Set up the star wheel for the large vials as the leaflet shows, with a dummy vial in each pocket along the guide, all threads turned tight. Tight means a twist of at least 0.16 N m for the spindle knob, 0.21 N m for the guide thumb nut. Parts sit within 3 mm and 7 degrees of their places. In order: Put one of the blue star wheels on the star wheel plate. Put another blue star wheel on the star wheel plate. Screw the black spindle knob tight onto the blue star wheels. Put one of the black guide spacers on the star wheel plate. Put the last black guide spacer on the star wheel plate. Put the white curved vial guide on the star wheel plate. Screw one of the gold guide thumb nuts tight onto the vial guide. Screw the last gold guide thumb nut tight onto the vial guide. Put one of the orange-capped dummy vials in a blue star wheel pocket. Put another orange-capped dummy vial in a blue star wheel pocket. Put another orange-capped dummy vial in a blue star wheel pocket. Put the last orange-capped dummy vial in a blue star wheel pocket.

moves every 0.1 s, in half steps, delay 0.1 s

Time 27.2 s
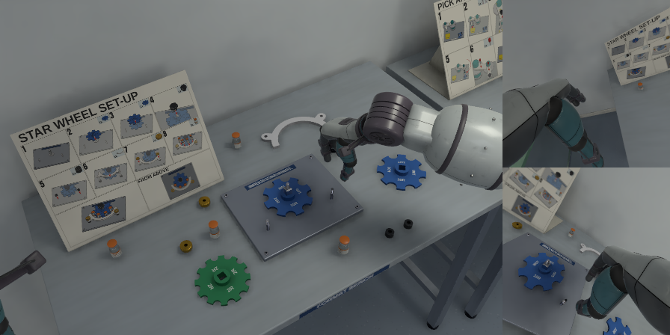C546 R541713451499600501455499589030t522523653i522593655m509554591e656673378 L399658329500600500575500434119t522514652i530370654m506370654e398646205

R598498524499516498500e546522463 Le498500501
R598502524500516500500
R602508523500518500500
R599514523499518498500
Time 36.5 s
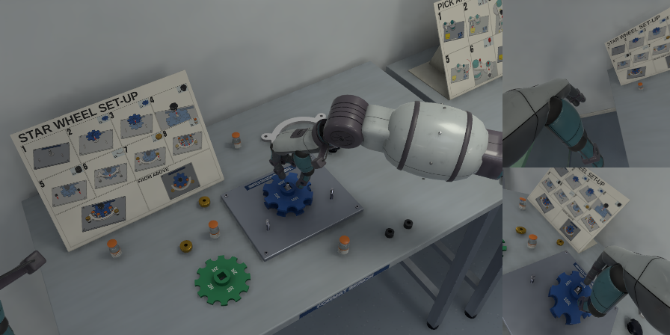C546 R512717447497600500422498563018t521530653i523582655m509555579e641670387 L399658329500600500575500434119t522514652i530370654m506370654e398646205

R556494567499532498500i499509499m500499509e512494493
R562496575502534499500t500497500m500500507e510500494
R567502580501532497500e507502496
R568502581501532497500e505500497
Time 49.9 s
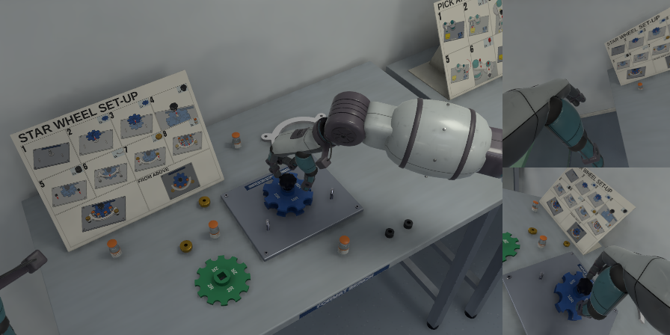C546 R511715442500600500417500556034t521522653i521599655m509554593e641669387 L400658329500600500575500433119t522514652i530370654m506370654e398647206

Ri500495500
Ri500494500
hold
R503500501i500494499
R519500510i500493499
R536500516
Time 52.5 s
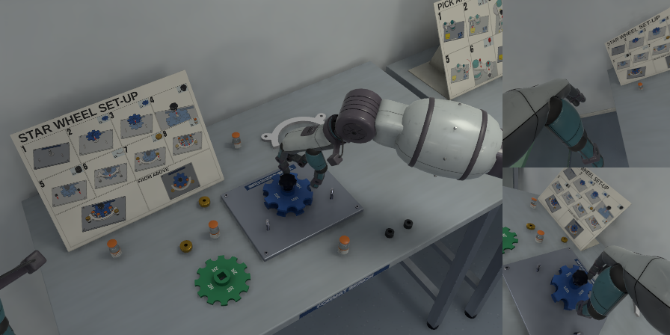C546 R518715445500600501417499556035t521522653i521600655m509554593e646670385 L399658329500600500575500434119t522514652i530370654m506370654e398646206

R526500472i500492499
R516500464i500493499
R504500461i500495500
R491500464
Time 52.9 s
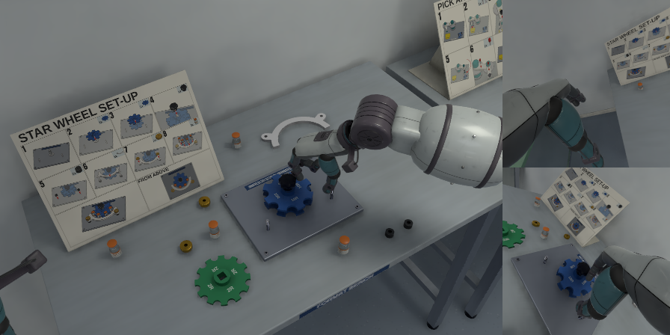C546 R524715439500600501417499556032t521522653i522593654m509554593e652672381 L400658329500600500575500433119t522514652i530370654m506370654e398647206

R479500470i499501500
R472502479i499502500
R466500489
R462500498i499504500
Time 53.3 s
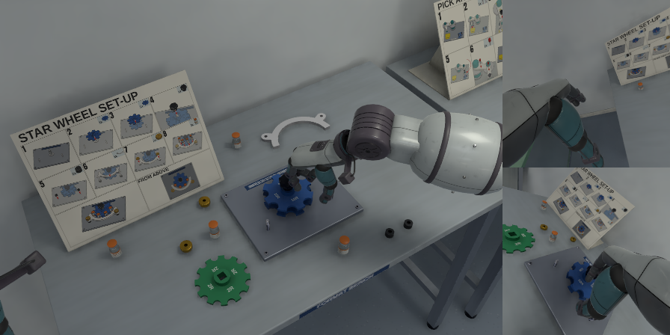C546 R521715432500600501417499556030t521522653i522590654m509554593e651672381 L399658329500600500575500434119t522514652i530370654m506370654e398646205

R462502510i499505500
R464502522i499506501
R475502532i499508501e470488516 Le501500502
R485500538
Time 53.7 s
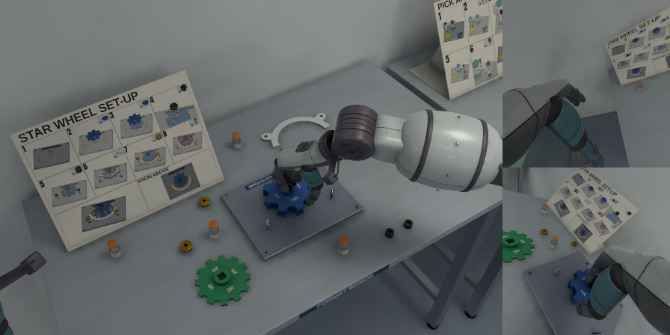C546 R513715433500600500417500556030t521522653i522590654m509554593e645670385 L399658329500600500575500434119t522514652i530370654m506370654e398646205

R498500542i498506500
R506502540
R504502528
R495504516i499498500
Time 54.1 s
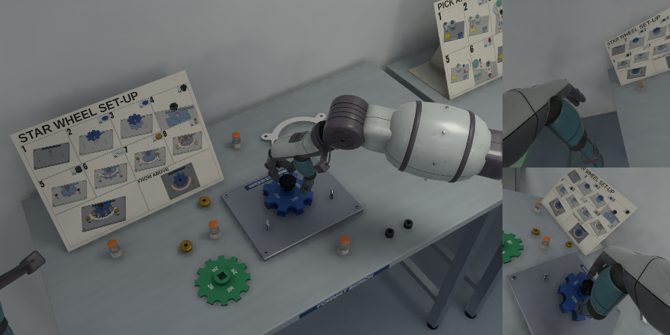C546 R511715441500600500417500556034t521522653i521599655m509554593e641669387 L399658329500600500575500434119t522514652i530370654m506370654e398647206

R490506510i500497500
R490506506500496500500i500496500
R495504503500470500500
R498502501500442500500i500498500
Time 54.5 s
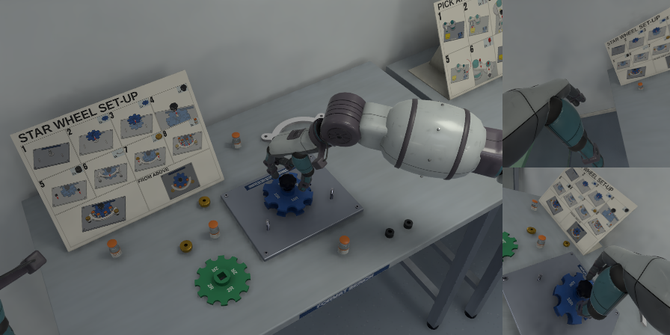C546 R509716444500600500416500555033t521522653i521596655m509554593e639669388 L399658329500600500575500434119t522514652i530370654m506370654e398647206

R500500500500430500500
R500500500500426500500e469496515
R498500501498424501500
R498500501498420501500
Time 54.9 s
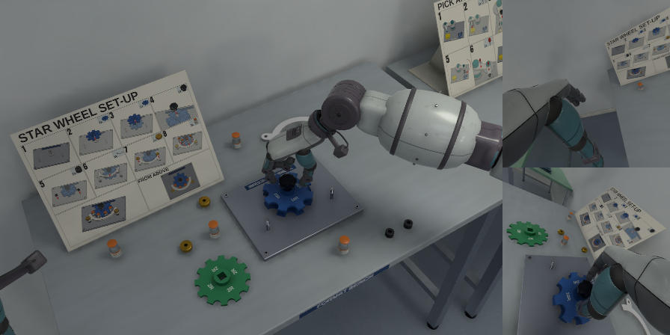C546 R510717444500600501400500510032t521522653i521595655m509554593e635669390 L400658329500600500575500434119t522514652i530370654m506370654e398646205

R501500502499416498500t500501500i500497500e429494528
R498500501499412498500t500504500i501494500
R498498501499410498500i501494500
R498500501498410497500t500504500i501494500e394496527
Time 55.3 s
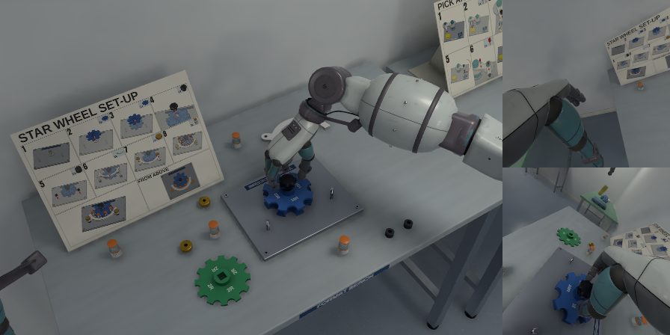C546 R509717444499600502414500449030t521523653i522592655m509554593e621669396 L400658329500600500575500434119t522514652i530370654m506370654e398647206

R498500501498416497500t500504500i500494500
R497498499498448497500i500499500
Rt500504500
R504498500501496497500t500500499i500497499
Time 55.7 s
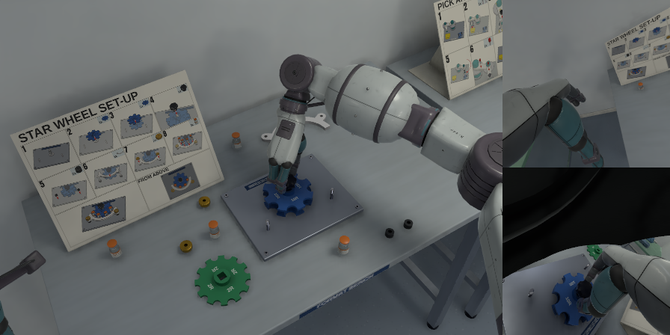C546 R509717444499600500454500411023t521527653i522587655m509554593e603669400 L399658329500600500575500434119t522514652i530370654m506370654e398647206

Rt501507499i502488498m500500498
R500500500t501512497i502483496m500499496
Rt501516497i503480495
R501500502500504500500t501519496i503477494m500500496
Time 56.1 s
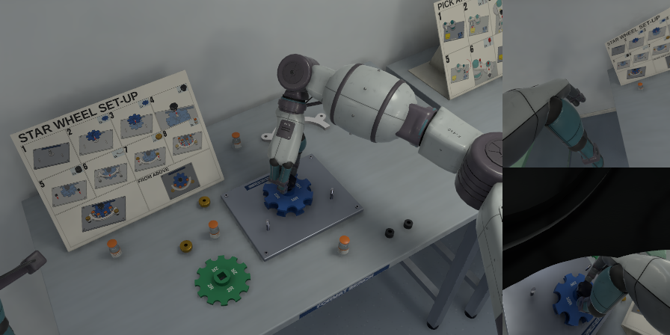C546 R509717444500600501455500411020t522530653i522586655m509554591e602668400 L400658329500600500575500434119t522514652i530370654m506370654e398647206

R503500501500524500500t501522495i504475493m500500496e526494497
R503500501500546500500t502524494i505473492m500500496 Le501494497
R501500502500556500500m500500496
R501500502499556503500i504473492m500500496
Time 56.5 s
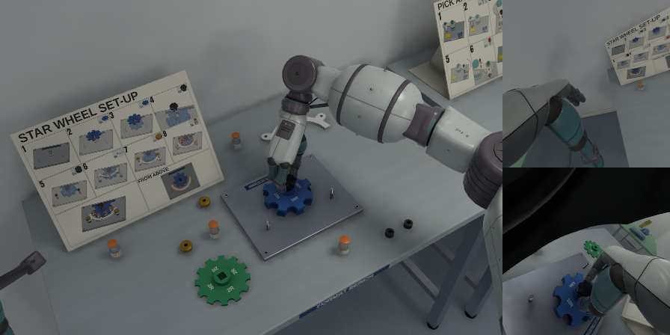C546 R509717444501600501440501420018t520531653i523585655m509554586e607667399 L399658329500600500575500434119t522514652i530370654m506370654e398647206

R503500501499556503500m500500496
R503502501501558502500
R503502501501558502500t505524493m500501497
R503500501499558503500
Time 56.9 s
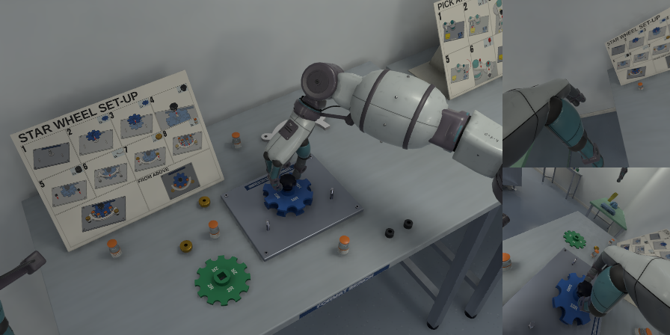C546 R509717444501600500413501452018t520531653i523585655m509554581e620668396 L399658329500600500575500434119t522514652i530370654m506370654e398646205

R503502501499558503500
R503502501502556503500t506524494m500501499
R503502501501556502500
R501502502501558502500e539496483 Le500500500
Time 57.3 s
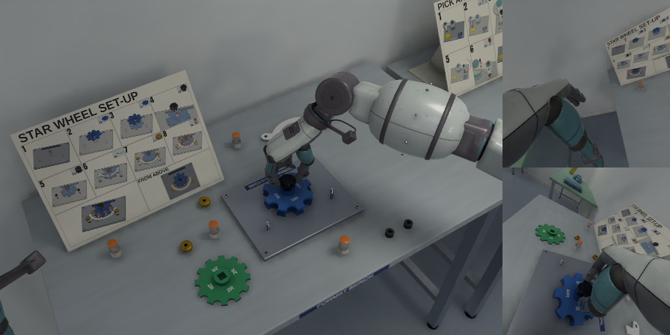C546 R509717444501600500400501492018t519531652i524585655m509555579e631669392 L399658329500600500575500434119t522514652i530370654m506370654e398646205

R501502502501558502500
R503502501501556502500t509525493i502475492
R503502501503544501500
R500500500500500500500t513524493
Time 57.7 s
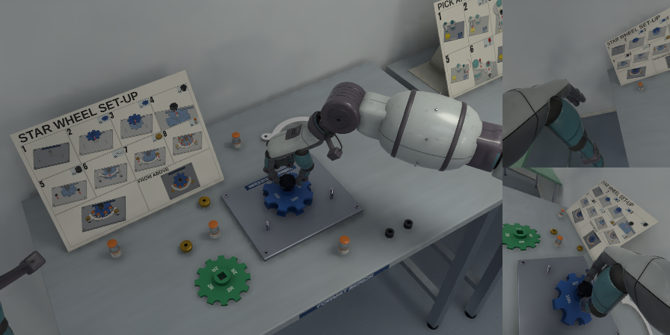C546 R509716444500600500405500532018t515531652i524584655m509556579e637669389 L399658329500600500575500434119t522514652i530370654m506370654e398646205

hold
Rt515525493
hold
hold
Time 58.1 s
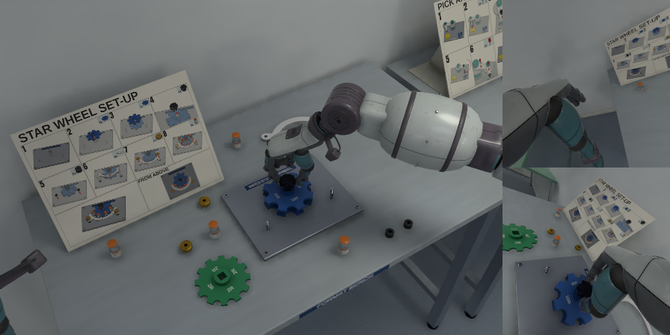C546 R509716444500600500405500531019t517531652i523583654m509556579e637669389 L400658329500600500575500433119t522514652i530370654m506370654e398646206

Rt512523494i503477493
Rt506511498i501489497
R501498497t500500499i500500501
Rt500499500i500501500
R500494500
R500484500t501500500i500500499
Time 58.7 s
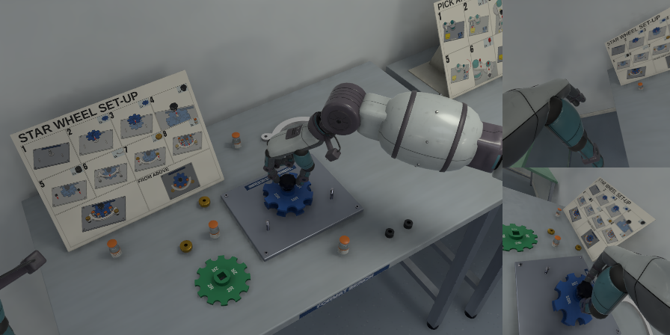C546 R509716444500600500405500532021t516529652i523585655m509556579e637669389 L399658329500600500575500434119t522514652i530370654m506370654e398646205

R500474500t501499500i500501500
R500460500t502495500i499505500m500500501
R502454499t503493501i499508500m500499507
R499462498t503495501m500498509
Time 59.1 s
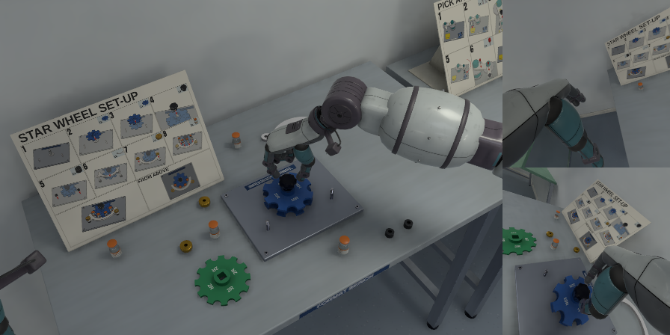C546 R509711444500600500405500532024t517527652i522587655m509556579e637668389 L399658329500600500575500434119t522514652i530370654m506370654e398646205

R500476500t503497501m500498509
R498490501m500500507
hold
R500500500m500501503
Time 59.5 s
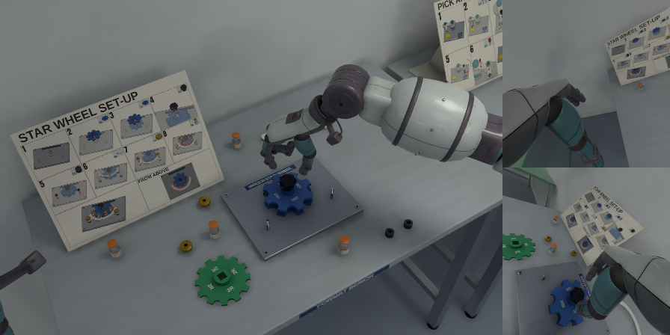C546 R509705444500600500405500532032t520521653i522594655m509553590e636667390 L399658329500600500575500434119t522514652i530370654m506370654e398646205

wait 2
Rt501497501i500505501
Rt500486502i499517502
Rt501476501i500526500
Rt501474499i501525498
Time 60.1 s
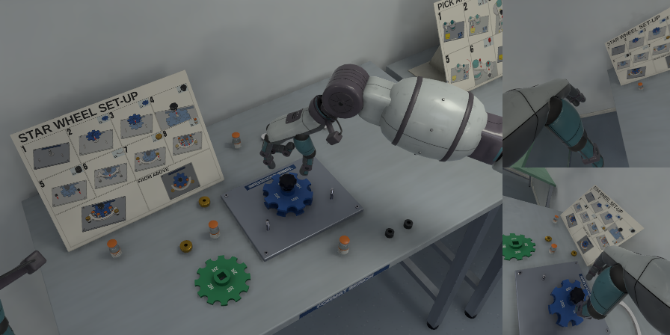C546 R509705444500600500405500532040t521517654i521601656m509554592e636667390 L399658329500600500575500434119t522514652i530370654m506370654e398646205

Rt501478496i501519496
Rt500488497
hold
hold
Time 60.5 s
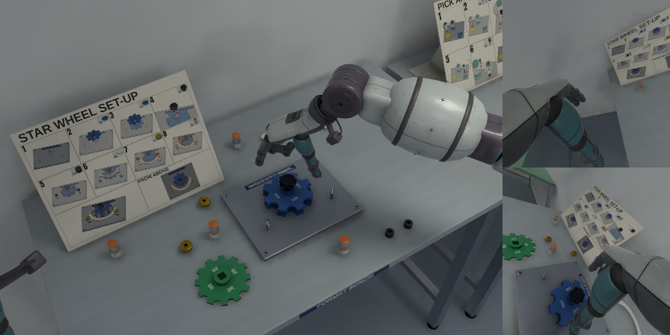C546 R509705444500600500405500532083t522488652i522628653m509554592e636667390 L399658329500600500575500434119t522514652i530370654m506370654e398646205

hold
hold
hold
R511500496500504500500t500508501i500489502
R525502491500510500500t500512501i500486502
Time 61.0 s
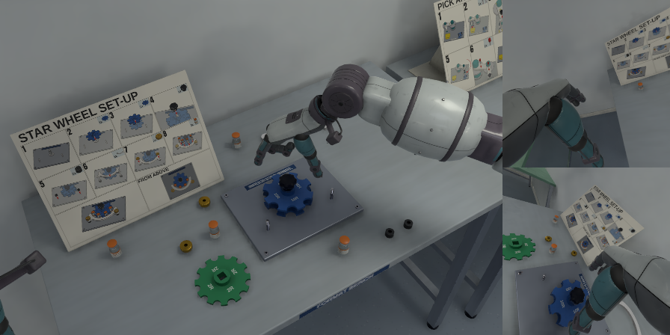C546 R509705444500600500405500532085t521487652i522630652m509554592e636667390 L399658329500600500575500434119t522514652i530370654m506370654e398646205

R542502488500518500500t500513501i500485502
R553502484500522500500t500511500i500488500
R562504480500524500500t500511500i500489500
R567506477500528500500t500511500i500489495
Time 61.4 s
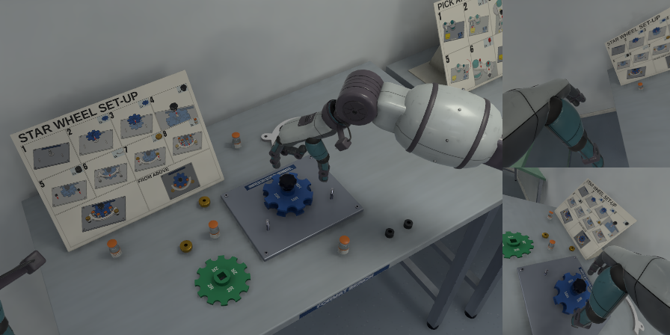C546 R517705441500600500410500544062t522501653i522612655m509554592e644669386 L399658329500600500575500434119t522514652i530370654m506370654e398646205

R570506477500530500500t500510497i501489490
R571508479500528500500t501511490i502490485
R568508478499528498500t502511483i502491485
R568510478499528498500t502509483i502491490
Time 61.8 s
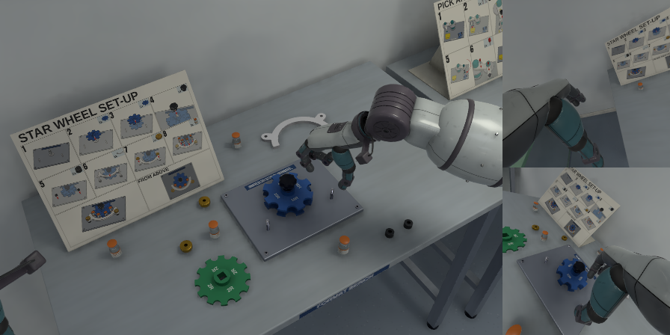C546 R532707437499600500421499562040t522515650i523596644m509554592e658673377 L399658329500600500575500434119t522514652i530370654m506370654e398646205

R568512478499528498500t501507489i502491496e547524458 Le499500498
R570514477499528498500t500508496
R570514477500528500500t500509499i501495500
R570520477499528498500t500499501i500499500
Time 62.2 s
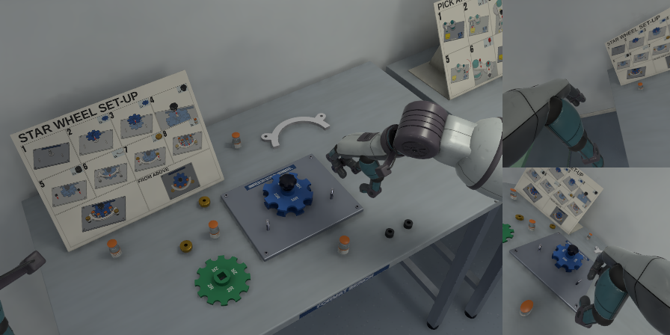C546 R547709432500600500437500577023t524526633i526586635m509554592e669678367 L399658329500600500575500434119t522514652i530370654m506370654e398646205

R570522477499528498500t501502498i501495498m500500498e540524453
R570524477499528498500t500500499i500499500m500500501e541528450
R570528477499530498500t500504500
R568530478499530498500t500501501i500501501
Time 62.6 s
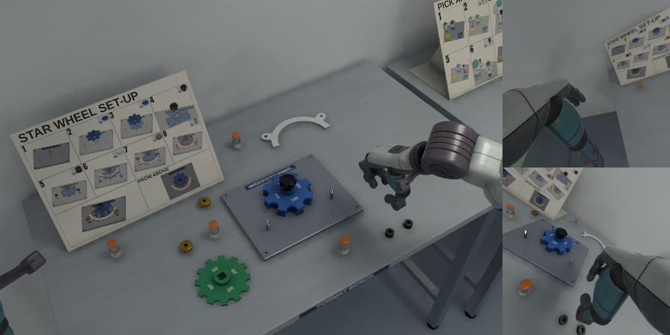C546 R563714427500600500455500589017t524530632i526581634m509554592e679683356 L399658329500600500575500434119t522514652i530370654m506370654e398646205

R558528481499528498500t500505499i500494499m500500498
R549522485501526497500t500501500i500500501m499500500
R535520490501520497500t500501500i499500500
R527518492500516500500i500504501m500500501e512508480
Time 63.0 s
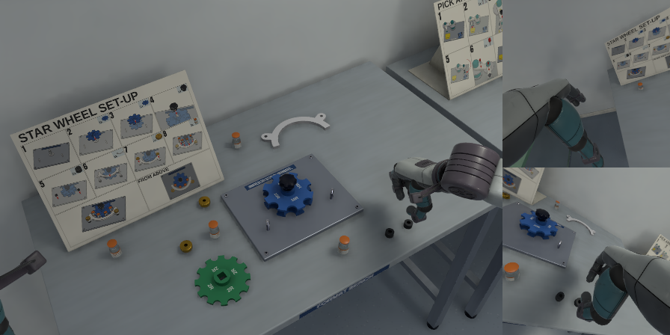C546 R576719423500600500475500597012t524534633i526579634m509554592e685686346 L400658329500600500575500434119t522514652i530370654m506370654e398646205

R525520491i500502500e511512478
R526524493e511510475
R518522495e508504482
R508516498e502502492
